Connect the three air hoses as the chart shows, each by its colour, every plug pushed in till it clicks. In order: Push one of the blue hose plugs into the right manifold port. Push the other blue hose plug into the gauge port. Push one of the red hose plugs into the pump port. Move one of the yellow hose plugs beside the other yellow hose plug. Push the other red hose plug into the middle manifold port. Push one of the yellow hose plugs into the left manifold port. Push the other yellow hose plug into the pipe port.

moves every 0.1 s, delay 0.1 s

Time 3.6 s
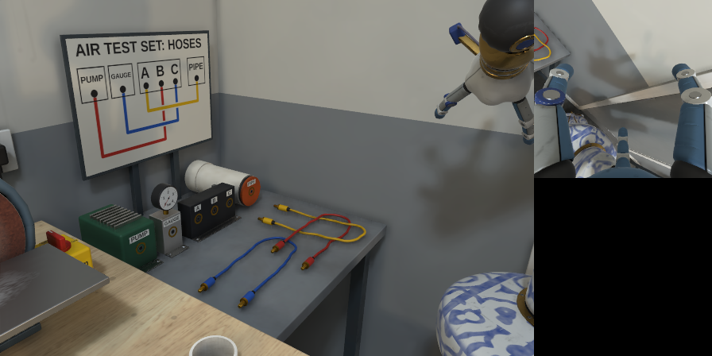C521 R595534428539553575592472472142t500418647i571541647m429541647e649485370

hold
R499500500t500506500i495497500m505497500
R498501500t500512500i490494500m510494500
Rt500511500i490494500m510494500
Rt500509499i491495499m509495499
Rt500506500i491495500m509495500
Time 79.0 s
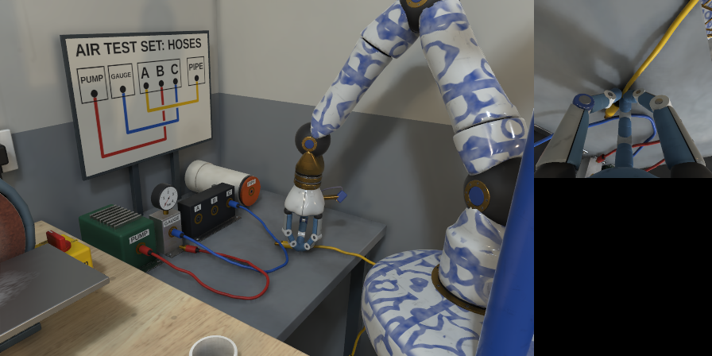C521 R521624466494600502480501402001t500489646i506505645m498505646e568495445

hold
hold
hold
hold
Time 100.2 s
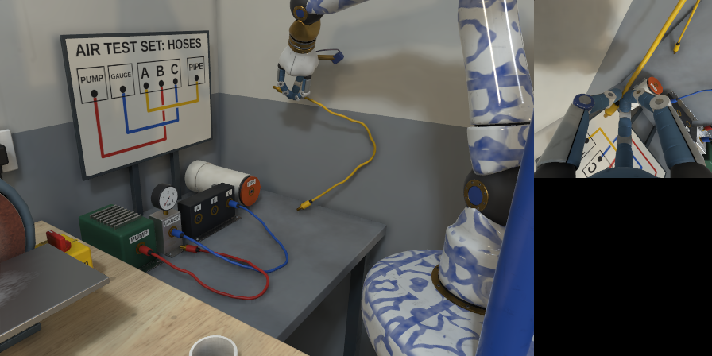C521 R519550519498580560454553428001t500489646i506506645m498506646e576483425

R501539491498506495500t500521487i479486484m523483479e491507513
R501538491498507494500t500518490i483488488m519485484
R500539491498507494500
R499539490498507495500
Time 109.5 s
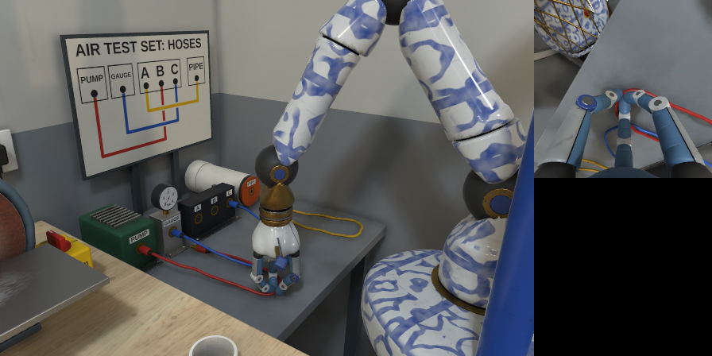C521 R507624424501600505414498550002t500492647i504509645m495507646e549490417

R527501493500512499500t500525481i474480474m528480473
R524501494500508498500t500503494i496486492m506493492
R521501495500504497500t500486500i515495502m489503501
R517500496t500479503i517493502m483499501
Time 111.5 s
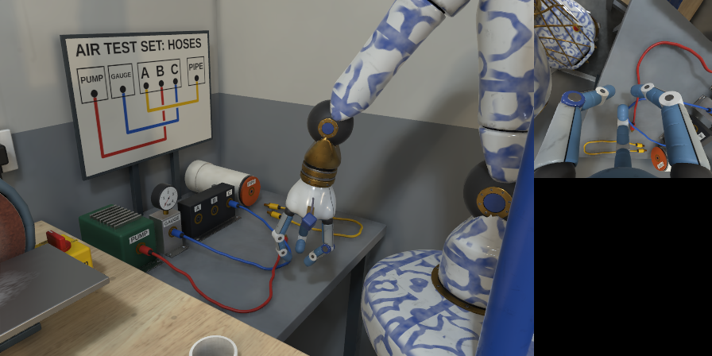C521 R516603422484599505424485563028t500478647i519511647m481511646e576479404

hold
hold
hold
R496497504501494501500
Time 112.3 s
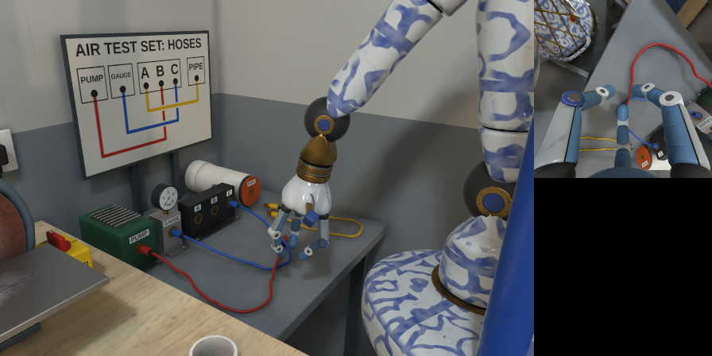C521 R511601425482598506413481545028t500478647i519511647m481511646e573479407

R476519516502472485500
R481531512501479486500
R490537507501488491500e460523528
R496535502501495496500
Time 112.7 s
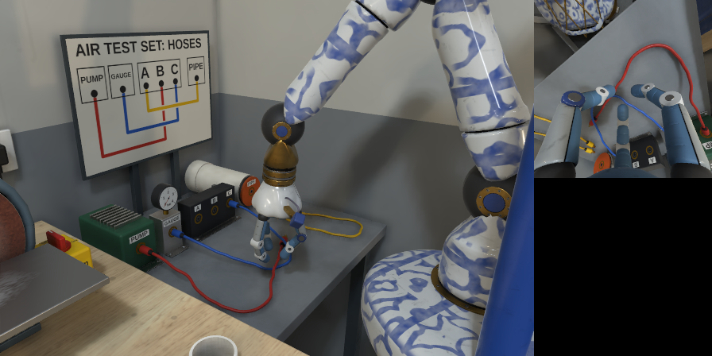C521 R503611431499600505401498511028t500478647i519511647m481511646e555488421

R499528500
R501520499
R501513500t500503500i498499500m502499500
R500506500t500505500i496498500m504498500
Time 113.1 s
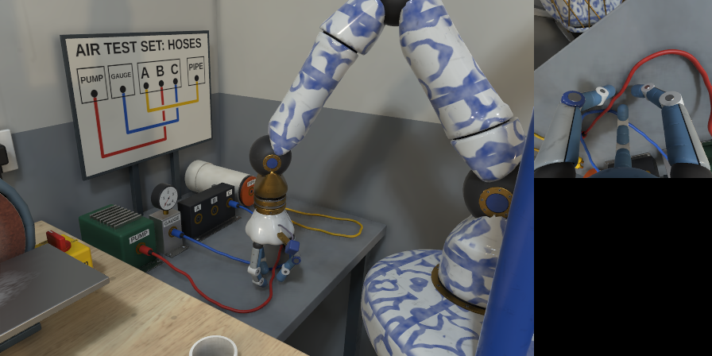C521 R503623432501600506400501509028t500479647i519511647m481511646e548493424

Rt500505500
Rt500505500i496498500m504498500
Rt500505500i496497500m504498500
R500500501t500505500i496497500m504498500
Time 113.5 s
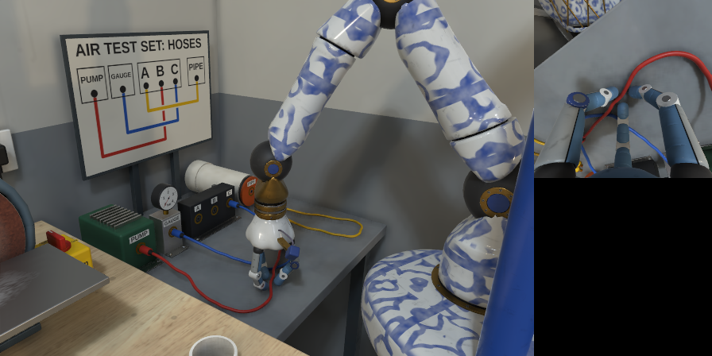C521 R502623432501600506400500509019t500484647i515509647m484509646e547493424

Rt500505500i495497500m504498500
Rt500505500i495497500m504498500
Rt500506500i494497499m504497500
Rt500507499i493496499m505497500
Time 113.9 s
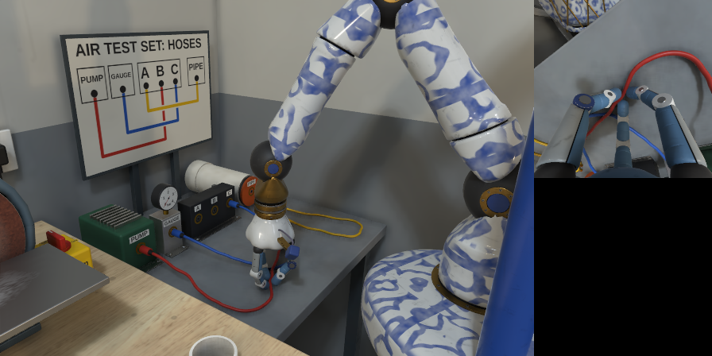C521 R502623432501600506400500509011t500489647i512507648m488507647e547493424

Rt500503499i497498499m506496499
Rm507495498
Rt500512494i486492492m513492492
Rt500526485i470483478m529484478
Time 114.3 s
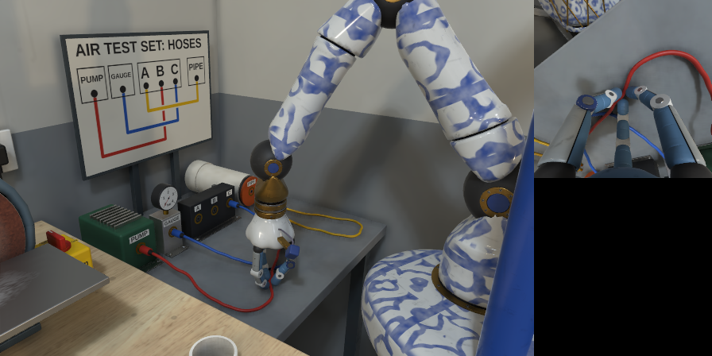C521 R502623432501600506400500509009t500489649i512506649m488506649e547493424

Rt500536473i459477460m540478460
Rt500537470i457475454m541477455
Ri457475455m541476456
Rm535476460
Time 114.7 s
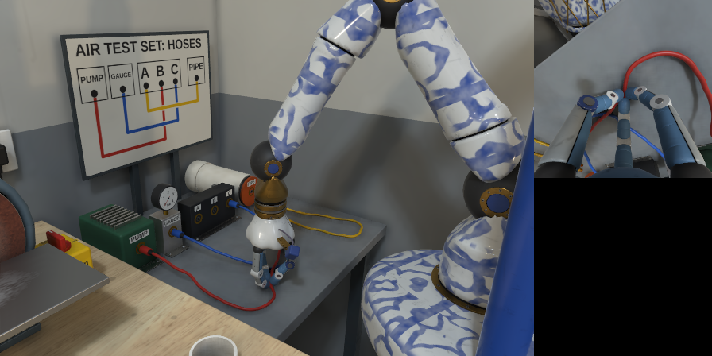C521 R502623432501600506400500509002t500493647i510504647m496507645e547493424

Rt500535472i459478457
hold
hold
Rt500530475m528478465
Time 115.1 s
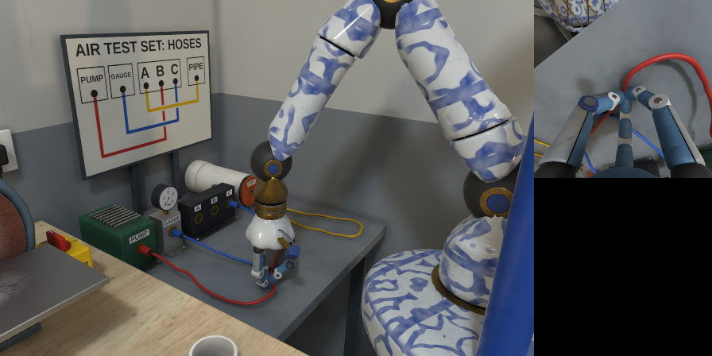C521 R502623432501600506400500509000t500497645i509504647m502506642e547493424

R500500500500499500500
R498500501500496500500m527477466
R496500502499492500500
R494500504499488499500
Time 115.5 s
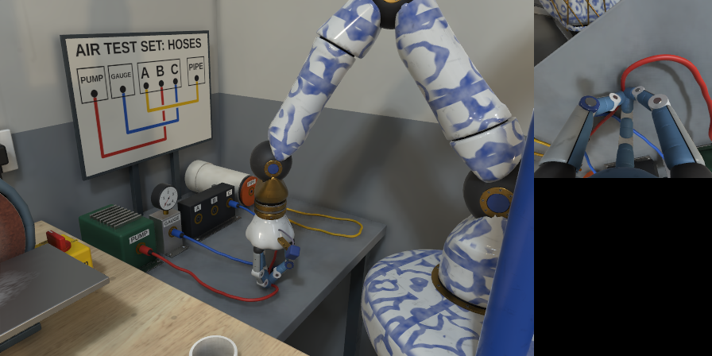C521 R502623432501600506400500507000t500497645i510503647m502506642e547493424

R493499506500485499500
R491499506500482499500
R492500506500482499500
R492500506500484500500
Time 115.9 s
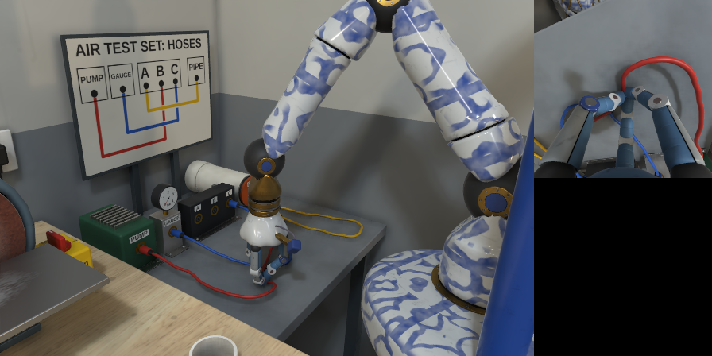C521 R499623434501600505402502482000t500497645i510503647m503506642e547496428

R494500505500486500500t500530476i459479457m527477467
R495500503500490500500t500520485i468484471m519482479
R496500502500493500500t500499497i489496491m498494497
R499499501t500483502i507506499m481504504
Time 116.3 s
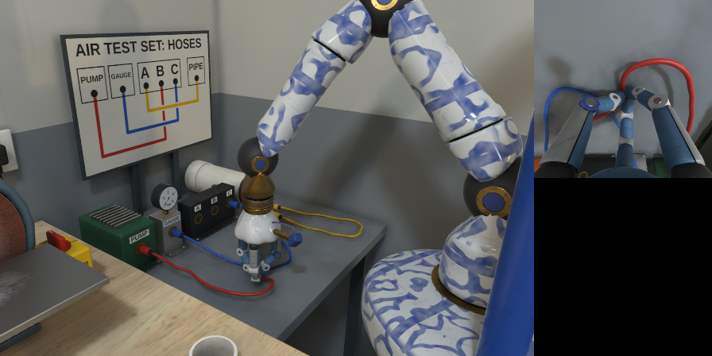C521 R496623436501600505406502466000t500497645i510503647m503506642e546497430

R500497501t500481502i509509499m479506505
R500496500i510509501m483506505
R500495500t500494500i506504501m492503502
R501490500500500502500t500499500
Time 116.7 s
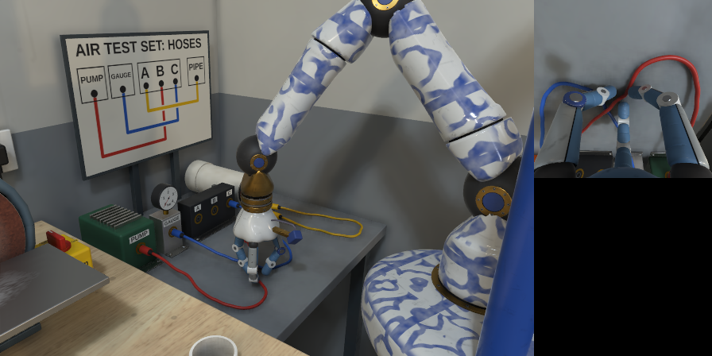C521 R496622436500600505407502463024t500478647i517510646m484510646e547496431

R501483500500499504500t500501500
R501476500501499506500
R501471500501500507500
R501471500500500507500
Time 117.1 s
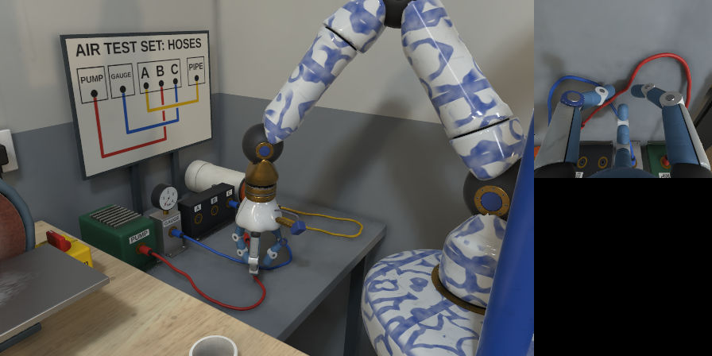C521 R496616437495600506408498462028t500478646i519511646m482511646e553492428

R501473501500500507500
R500479501500500505500
R500485500500500503500
R500493500500500502500
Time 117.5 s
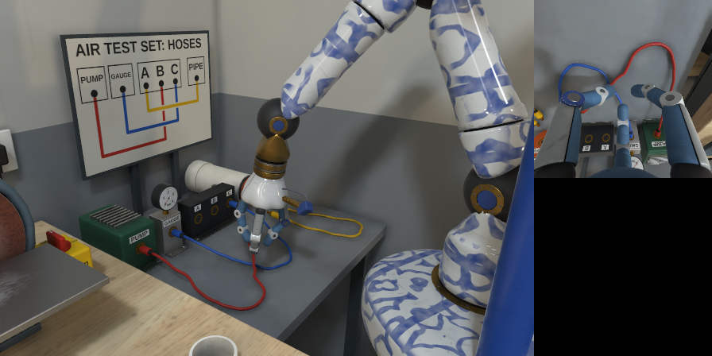C521 R496604437485599507408489462028t500478646i519511646m481511646e563486423

hold
hold
hold
hold
R499498509502501503500
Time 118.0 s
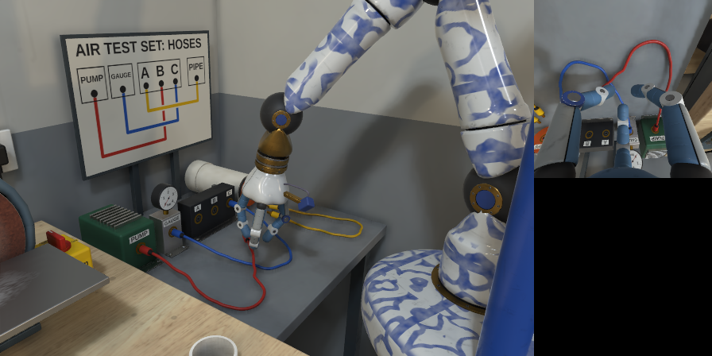C521 R496602437483598507408487462028t500478646i519511646m481511646e565485422

R498497519504503507500
R497496528506504510500
R495497535506505510500
R492498544504506506500
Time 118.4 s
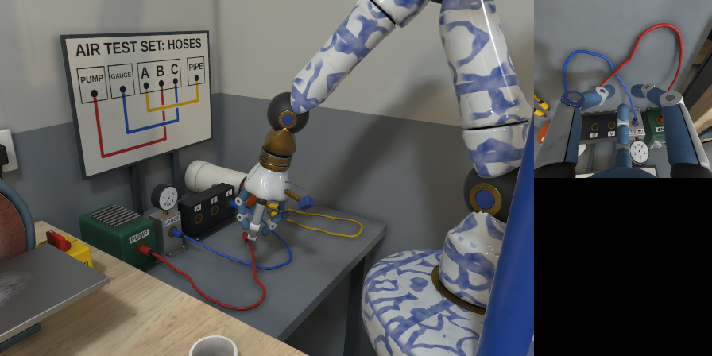C521 R495601444475596512408481465028t500478646i519511646m481511646e566484421

R491501551501507500500
R490506551495507490500
R490510546491507482500
R492514536491505482500
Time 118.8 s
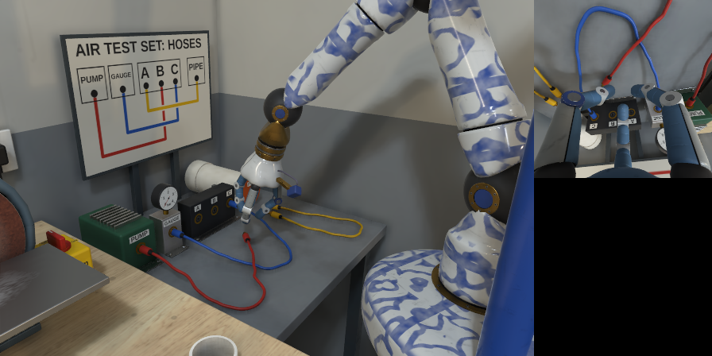C521 R492602464478596515405482473028t500478646i519511646m481511646e563489432

R495517524494504487500
R498515512497502493500
R499512503
R500507500
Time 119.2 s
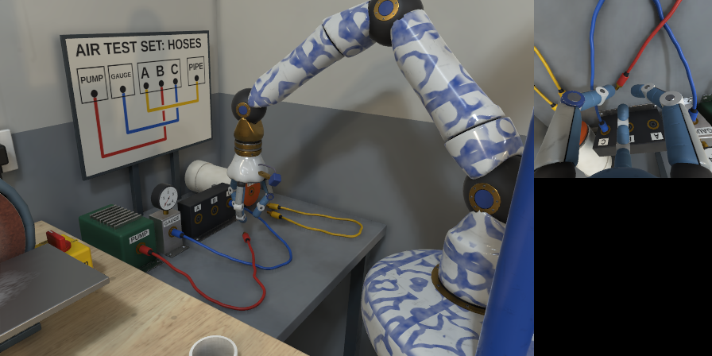C521 R490609475499600505402500480028t500478646i519511646m481511646e553501444

hold
hold
hold
hold
R500505495
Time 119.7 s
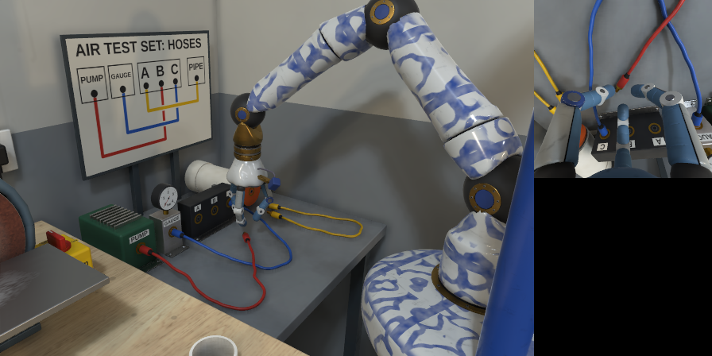C521 R490611475499600505402500480028t500478646i519511646m481511646e552502445

R500511490500501500500
R499517486
R499521486501501500500
R500522490
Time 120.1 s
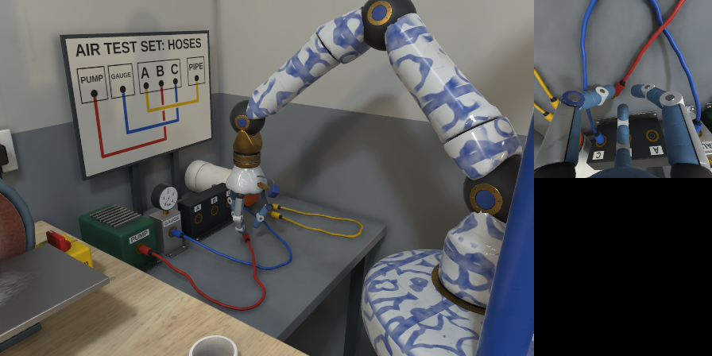C521 R490616471499600506402500481028t500478646i519511646m481511646e549503444

R500520495t500502500i498499500m502499500
R500514498t500505500i496498500m504498500
R500510499
R500505500t500505500i496498500m504498500
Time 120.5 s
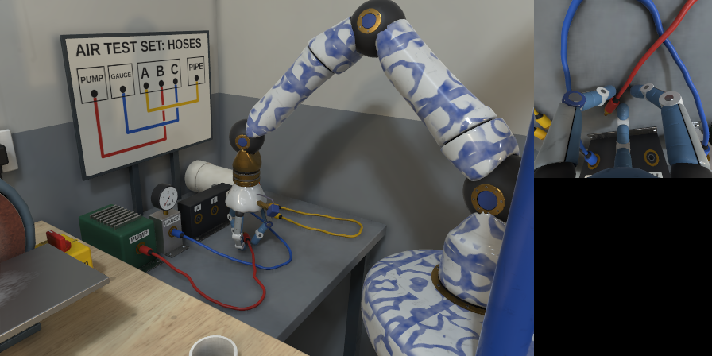C521 R490624469499600506402500481022t500481646i517510646m484510646e547506445

Rt500504500m504498500
Rt500504500i497498501m504497500
Rt500505500i497498501m504497500
Rt500505500i497498500m504497500
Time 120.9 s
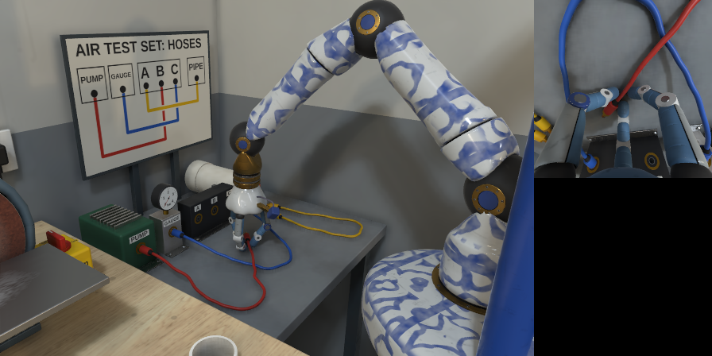C521 R490624469499600506402500481014t500485647i513508646m488508647e547506445

Rt500505500i496498500m504497500
Rt500506500i496497500m505496500
Rt500507499i495497500m505496499
Rt500502499i495496500m506495499
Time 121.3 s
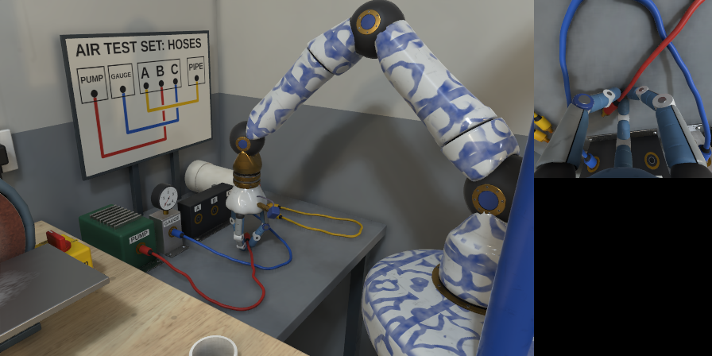C521 R490624469499600506402500481009t500488648i512507648m491507648e547506445

Ri494496499m507494498
Ri498498499m508494498
Rt500505498i496498498m504496497
Rt500518491i480489487m520487485
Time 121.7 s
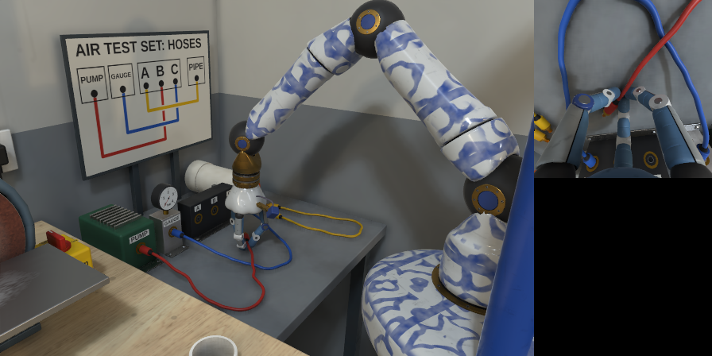C521 R489624469499600506402500481006t500486648i510505648m494506649e547506445

Rt500530481i466481471m533479468
R499499500t500537472i460477457m539474453
R499491500i461478458m536474456
R500480501500498501500t500533476i463479462m534475461
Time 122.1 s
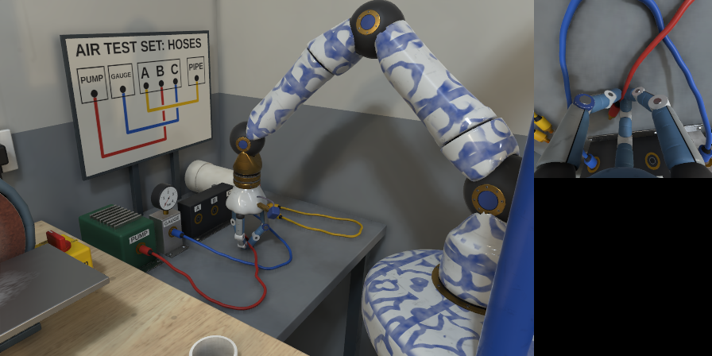C521 R490624469499600506402500481001t500490646i508504646m499506646e547506445

R502472501501496503500t500528482i468482471m529478470
R503471502504491505500t500522486i474485479m523481478
R504476503507484508500t500518490i479488485m518484484
R505482505508478508500
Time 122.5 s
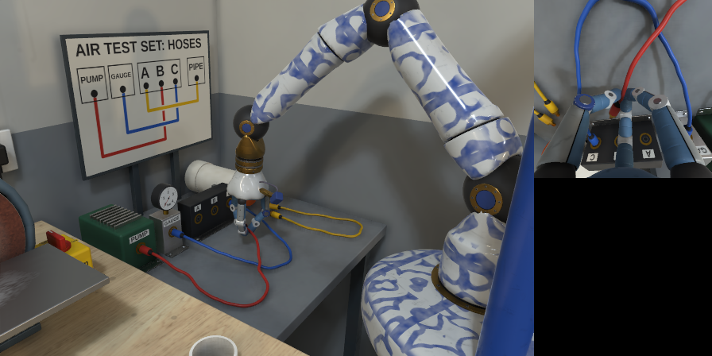C521 R490612470493599510404496471001t500490647i508504646m499506646e555497440

R504487507508474506500
R502493509505473502500
R500499511502474497500
R498504512500476493500
